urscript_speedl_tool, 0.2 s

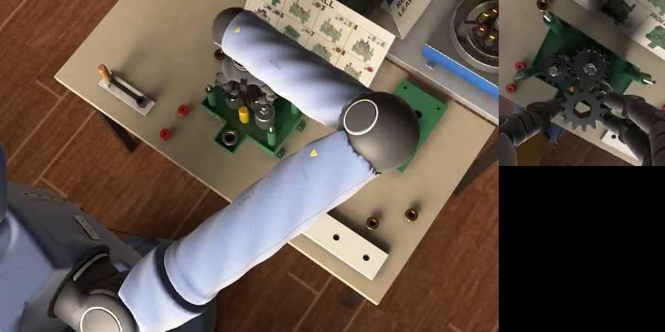R -74 1480 618, -1 100 0, 99 1 -15, 52, tips 0 -37 176, 15 37 178, -15 37 178. Base. Camera 2509, -5 96 28, 100 5 0

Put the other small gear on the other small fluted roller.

speedl(in_tool([-0.037, 0.140, 0.095, -0.01, 0.00, -0.35]), a=5)
rq_move(193)
set_thumb([0.000, 0.000, 0.000])
set_index([0.000, 0.000, 0.000])
set_middle([0.000, 0.000, 0.000])
set_base([0.000, 0.000, 0.00])
